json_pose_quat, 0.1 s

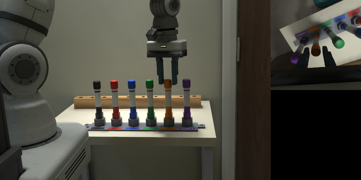R 392 -303 150, 0 0 -100, 30 95 -1, 32. Base. Camera -590 -374 353, 96 17 -23, 16 -99 -5
{"arm": {"position": [0.392, -0.303, 0.150], "rotation": [0.000, -0.152, -0.988, 0.003], "gripper": 0.032}, "base": [0.000, 0.000, 0.000]}

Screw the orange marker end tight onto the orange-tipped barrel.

{"arm": {"position": [0.393, -0.302, 0.171], "rotation": [0.001, 0.081, -0.997, 0.001]}}
